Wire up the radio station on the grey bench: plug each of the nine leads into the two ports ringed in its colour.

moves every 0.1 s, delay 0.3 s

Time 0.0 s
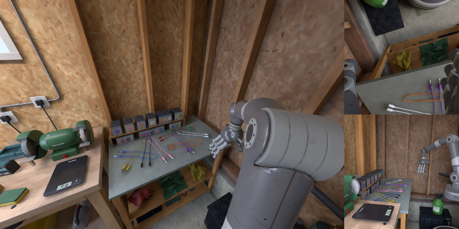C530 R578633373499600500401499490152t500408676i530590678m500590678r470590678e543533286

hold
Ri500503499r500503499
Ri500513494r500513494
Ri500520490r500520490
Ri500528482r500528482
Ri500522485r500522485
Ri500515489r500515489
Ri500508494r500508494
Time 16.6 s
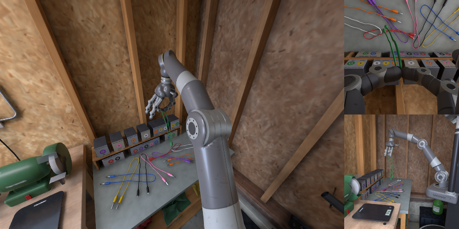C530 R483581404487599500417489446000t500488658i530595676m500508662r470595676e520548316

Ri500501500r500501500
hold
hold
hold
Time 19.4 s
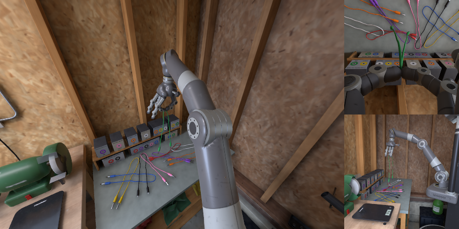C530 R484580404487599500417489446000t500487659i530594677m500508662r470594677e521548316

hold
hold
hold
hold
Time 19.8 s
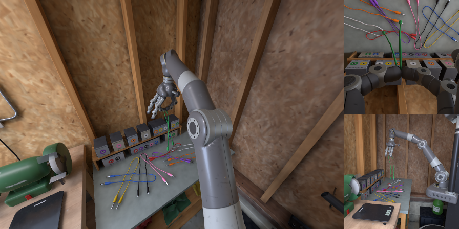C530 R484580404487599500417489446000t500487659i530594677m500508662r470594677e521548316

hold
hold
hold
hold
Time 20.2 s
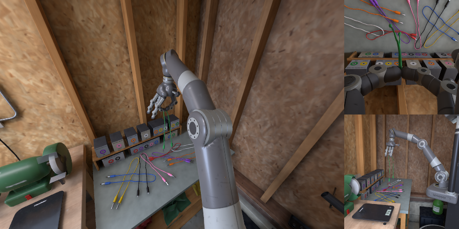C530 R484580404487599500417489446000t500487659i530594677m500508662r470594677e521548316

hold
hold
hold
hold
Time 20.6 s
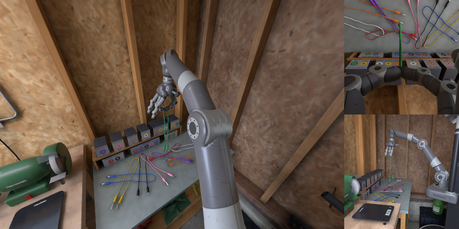C530 R484580404487599500417489446000t500487659i530594677m500508662r470594677e521548316

hold
hold
hold
hold
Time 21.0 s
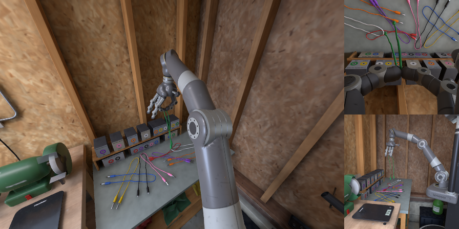C530 R484580404487599500417489446000t500487659i530594677m500508662r470594677e521548316

hold
hold
hold
hold
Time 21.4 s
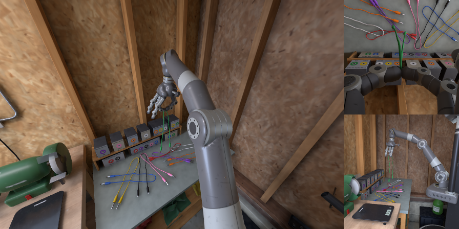C530 R484580404487599500417489446000t500487659i530594677m500508662r470594677e521548316

hold
hold
hold
hold
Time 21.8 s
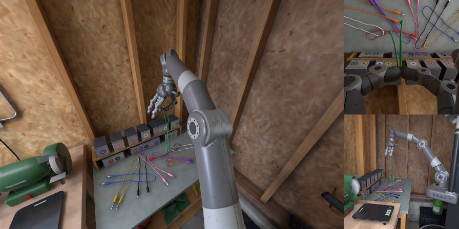C530 R484580404487599500417489446000t500487659i530594677m500508662r470594677e521548316

hold
hold
hold
hold
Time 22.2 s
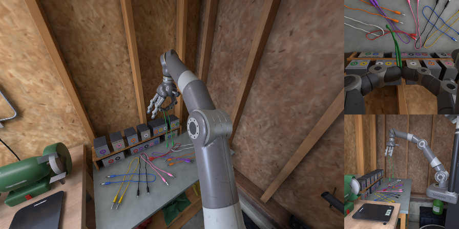C530 R484580404487599500417489446000t500487659i530594677m500508662r470594677e521548316

hold
hold
hold
hold
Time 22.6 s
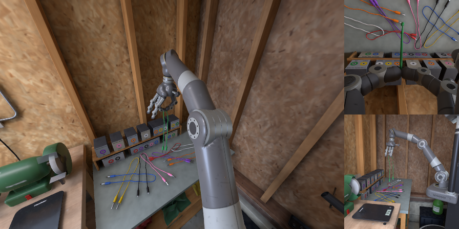C530 R484580404487599500417489446000t500487659i530594677m500508662r470594677e521548316

hold
hold
hold
hold
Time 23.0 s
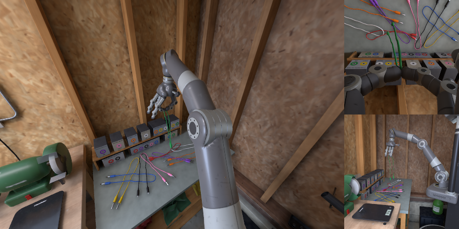C530 R484580404487599500417489446000t500487659i530594677m500508662r470594677e521548316

hold
hold
hold
hold
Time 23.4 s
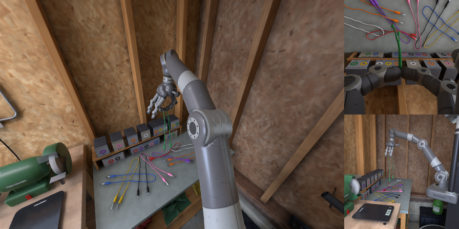C530 R484580404487599500417489446000t500487659i530594677m500508662r470594677e521548316

hold
hold
hold
hold
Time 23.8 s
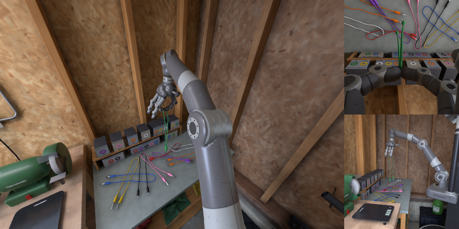C530 R484580404487599500417489446000t500487659i530594677m500508662r470594677e521548316

hold
hold
hold
hold
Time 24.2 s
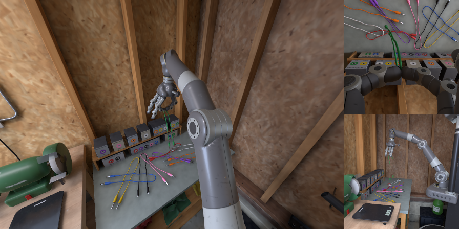C530 R484580404487599500417489446000t500487659i530594677m500508662r470594677e521548316

hold
hold
hold
hold
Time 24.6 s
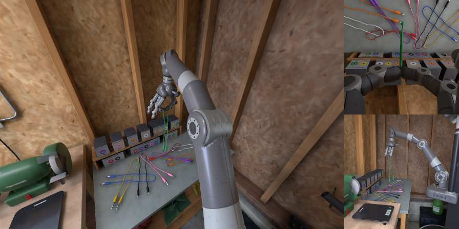C530 R484580404487599500417489446000t500487659i530594677m500508662r470594677e521548316

hold
hold
hold
hold
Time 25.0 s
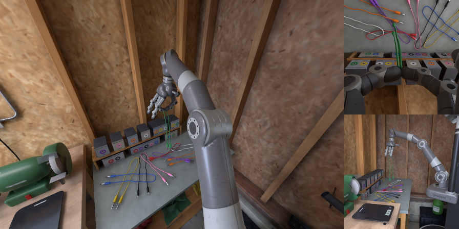C530 R484580404487599500417489446000t500487659i530594677m500508662r470594677e521548316

hold
hold
hold
hold
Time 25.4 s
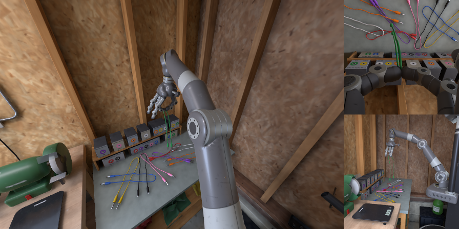C530 R484580404487599500417489446000t500487659i530594677m500508662r470594677e521548316

hold
hold
hold
hold
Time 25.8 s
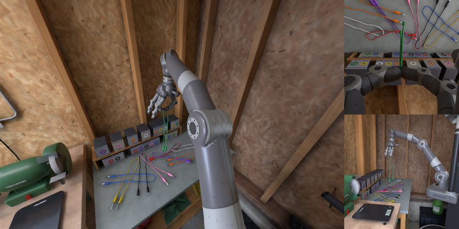C530 R484580404487599500417489446000t500487659i530594677m500508662r470594677e521548316

hold
hold
hold
hold
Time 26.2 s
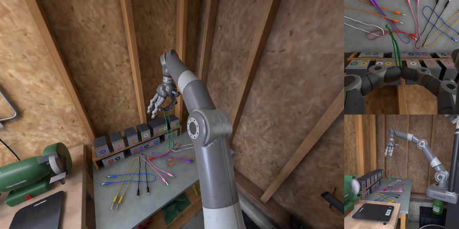C530 R484580404487599500417489446000t500487659i530594677m500508662r470594677e521548316

hold
hold
hold
hold
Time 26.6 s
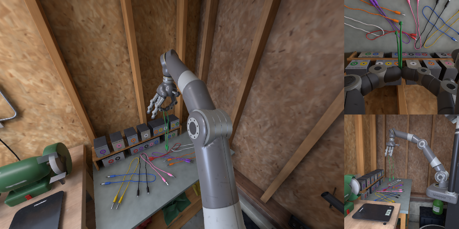C530 R484580404487599500417489446000t500487659i530594677m500508662r470594677e521548316

hold
hold
hold
hold
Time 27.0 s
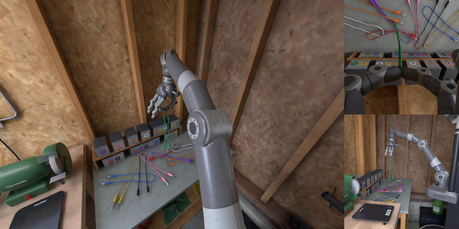C530 R484580404487599500417489446000t500487659i530594677m500508662r470594677e521548316

hold
hold
hold
hold
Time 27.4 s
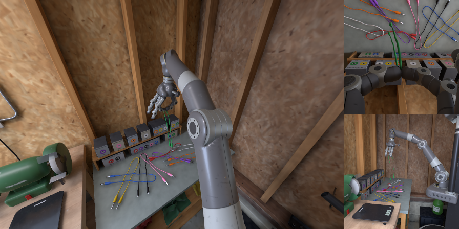C530 R484580404487599500417489446000t500487659i530594677m500508662r470594677e521548316

hold
hold
hold
hold
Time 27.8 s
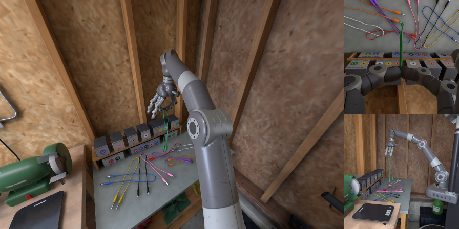C530 R484580404487599500417489446000t500487659i530594677m500508662r470594677e521548316

hold
hold
hold
hold
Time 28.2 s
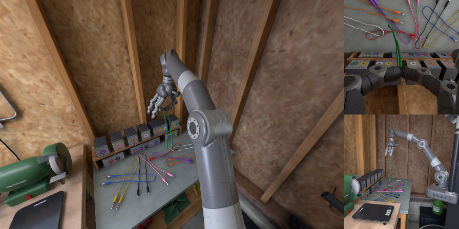C530 R484580404487599500417489446000t500487659i530594677m500508662r470594677e521548316

hold
hold
hold
hold
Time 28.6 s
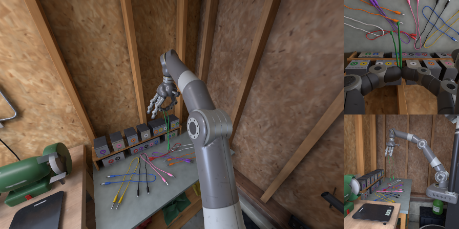C530 R484580404487599500417489446000t500487659i530594677m500508662r470594677e521548316

hold
hold
hold
hold
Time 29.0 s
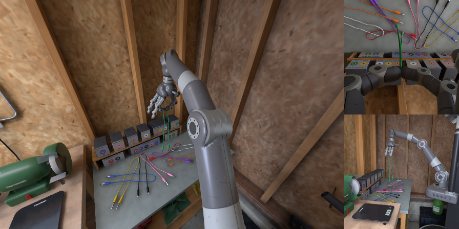C530 R484580404487599500417489446000t500487659i530594677m500508662r470594677e521548316

hold
hold
hold
hold
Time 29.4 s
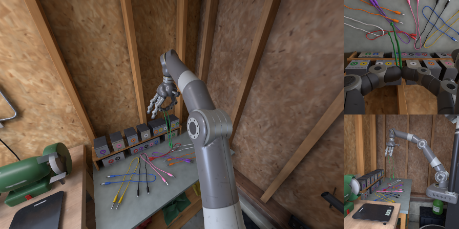C530 R484580404487599500417489446000t500487659i530594677m500508662r470594677e521548316

hold
hold
hold
hold
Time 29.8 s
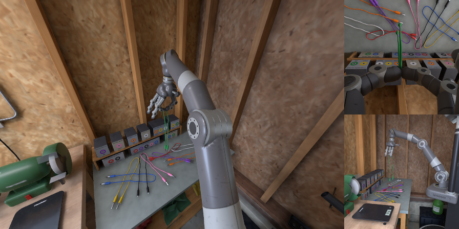C530 R484580404487599500417489446000t500487659i530594677m500508662r470594677e521548316

hold
hold
hold
hold
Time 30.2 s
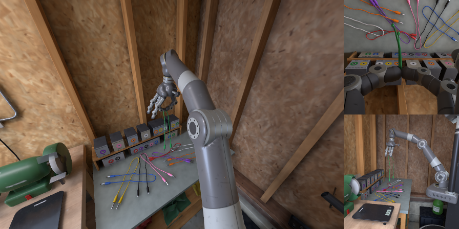C530 R484580404487599500417489446000t500487659i530594677m500508662r470594677e521548316

hold
hold
hold
hold
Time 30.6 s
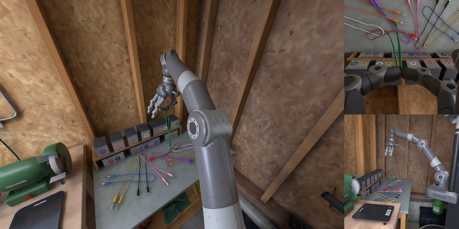C530 R484580404487599500417489446000t500487659i530594677m500508662r470594677e521548316

hold
hold
hold
hold
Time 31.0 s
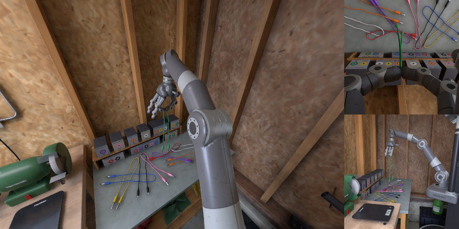C530 R484580404487599500417489446000t500487659i530594677m500508662r470594677e521548316

hold
R502500502500501500500
R507501508501505502500
R514503516503511505500
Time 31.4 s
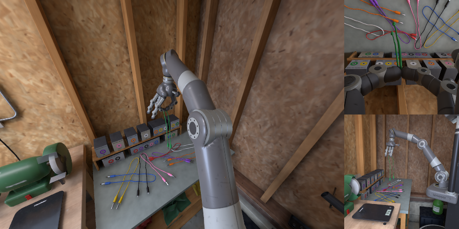C530 R484580404487599500417489446000t500487659i530594677m500508662r470594677e521548316

R523505526505519508500i500500499m500487491r500500499
R529507534507524511500t500509495m500485490
R532508539508527511500t500510494m500483489
R533508539508529510500t500511493m500481487
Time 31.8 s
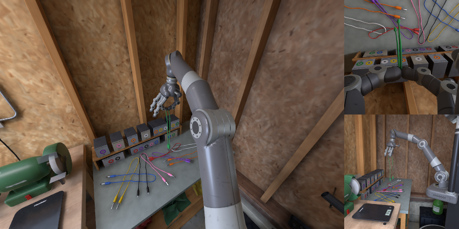C530 R489581410483598505411487456000t500487659i530594677m500508662r470594677e523548317

R532507538507529510500t500512492m500479485
R532507537504528510500t500513491m500477484
R531507536502527510500
R529507535500526511500
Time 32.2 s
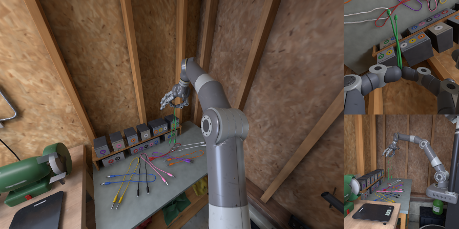C530 R503585427474594524403475494000t500488658i530594676m500508662r470594676e531546316

R528507532500524511500
R527509529501523510500
R520514519500518507500
R513519506499511504500
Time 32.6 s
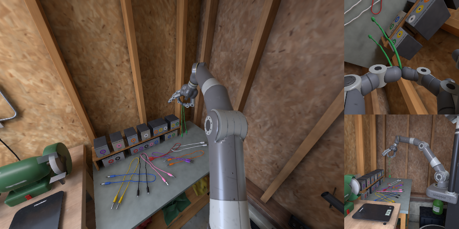C530 R516588443472589536414460532000t500488658i530594676m500508662r470594676e535551321

R511522494498506501500
R513520485497503499500
R515518478497501498500
R517519474496499497500t500512493i500500501m500479486r500500501
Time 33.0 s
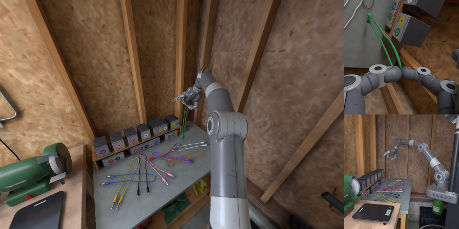C530 R524595449473587540428454552000t500488658i530594676m500508662r470594676e538554324

R518518473495499497500t500509495i500498501m500484490r500498501
R518518473495499497500i500499501r500499501
R518520473494499497500t500511494m500482488
R517522473495499497500t500512492i500501500m500480486r500501500
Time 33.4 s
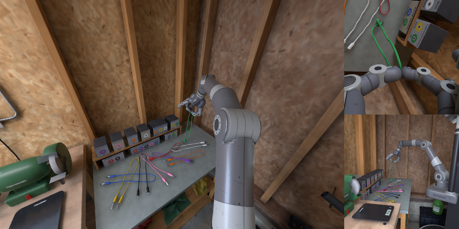C530 R531604439476590536427459554000t500488658i530595676m500508662r470595676e540548316

R518526474496499498500t500513491m500478484
R518529474496499498500t500514491m500477484
R518531474496500498500
R518532475496500498500t500511494i500499500m500482488r500499500
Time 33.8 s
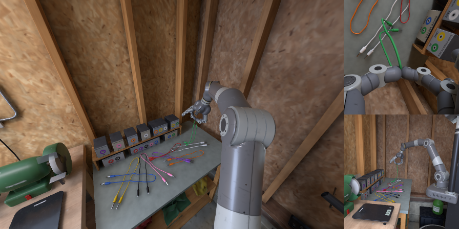C530 R539614426479593530425465556000t500488658i530594677m500508662r470594677e541543309

R518532474497500498500t500509495m500485490
R519533474497500498500t500508495i500499500m500486491r500499500
R518533475497499498500t500507496m500487492
R518533477497499497500i500501500r500501500
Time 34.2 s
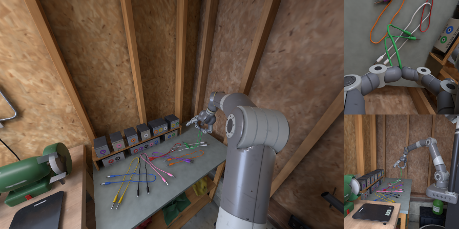C530 R548628415482595525424470557000t500488659i530594677m500508662r470594677e543540304

R517534478497500497500
R516534479t500508495m500486491
R515534481498500498500t500507496m500487492e501502504
R515534483498500498500
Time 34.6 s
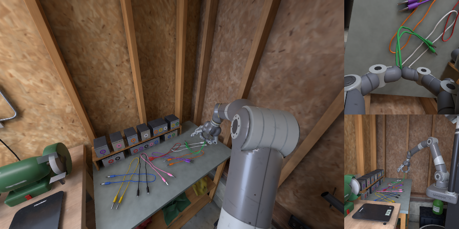C530 R556643404485597521422475558000t500487659i530594677m500508662r470594677e544539300

R513534484498500498500t500508495m500486491
R515533483498500497500t500507496m500487492
R514532484
R512531487499500498500
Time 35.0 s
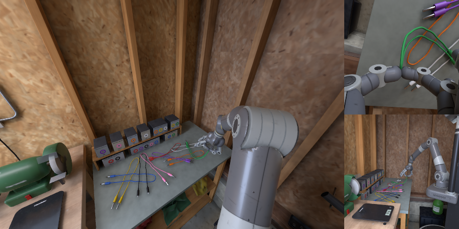C530 R563659395487598518422479559000t500487659i530594677m500508662r470594677e546540302

R509527491498500498500
R506522495498500498500t500508495m500486491
R504519496499500498500t500507496m500487492
R504516497499500498500
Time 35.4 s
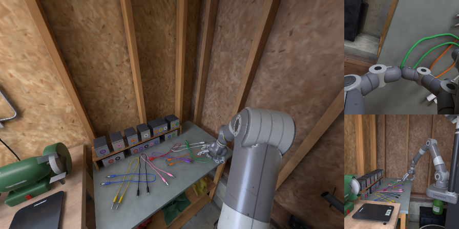C530 R568673389490598516421483559000t500487659i530594677m500508662r470594677e549542305

R502508499
R501502500
Rt500508495i500499500m500485491
Rt500510494m500483489
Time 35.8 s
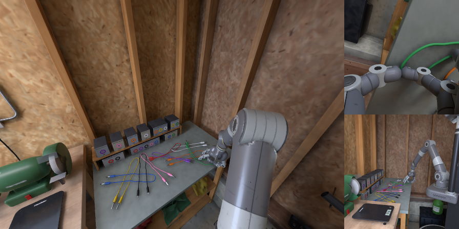C530 R570681388493599514421486559000t500487659i530596676m500508662r470594677e551545310

Ri500499500m500483488r500501499
Rt500506495i500506497m500489491r500508496
Rt500498498i500517491m500501496r500520488
Rt500492499i500522487m500509498r500523486
Rt500491500i500522484m500511499r500520487
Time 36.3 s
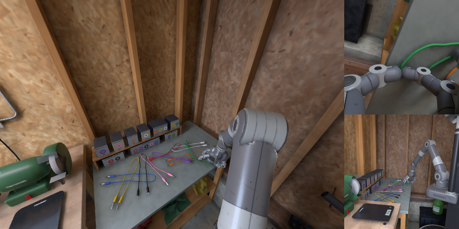C530 R570681388492599514421486559000t500488659i530596675m500508662r470594677e551545310

Ri500512490r500513490
Rt500497500i500508493m500505500r500508493
Rt500499500m500501500
R500498500r500503497
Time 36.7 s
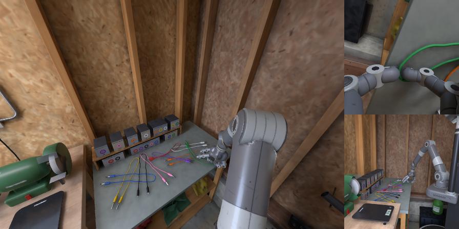C530 R570681388493599514421486559009t500482657i530617664m500514660r470617664e551545310

R500491500r500503497
R500483500r500503497
R500479500r500503497
R500479500r500503497
